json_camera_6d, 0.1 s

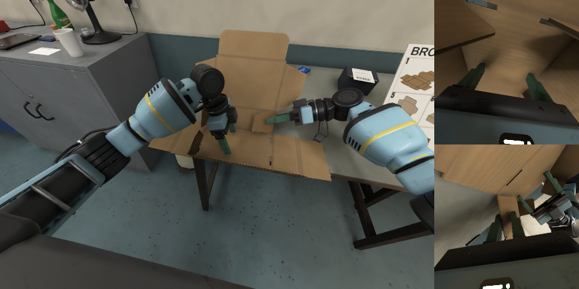R 183 -84 553, -88 14 45, -39 31 -87, 19. L 43 -17 534, 33 67 67, 23 -74 63, 89. Base. Head 11 49. Camera 1211, 0 -65 -76
{"right": {"position": [0.183, -0.084, 0.553], "rotation": [0.259, 0.940, 0.220, -0.390, 0.311, -0.867], "gripper": 0.019}, "left": {"position": [0.043, -0.017, 0.534], "rotation": [-0.917, 0.057, 0.395, 0.227, -0.739, 0.634], "gripper": 0.089}, "base": [0.000, 0.000, 0.000], "head": [0.197, 0.862]}

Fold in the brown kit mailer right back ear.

{"right": {"position": [0.182, -0.082, 0.556], "rotation": [0.258, 0.943, 0.209, -0.404, 0.302, -0.864], "gripper": 0.035}, "left": {"position": [0.044, -0.012, 0.539], "rotation": [-0.916, 0.058, 0.396, 0.229, -0.736, 0.637], "gripper": 0.089}, "base": [0.000, 0.000, 0.000], "head": [0.197, 0.862]}
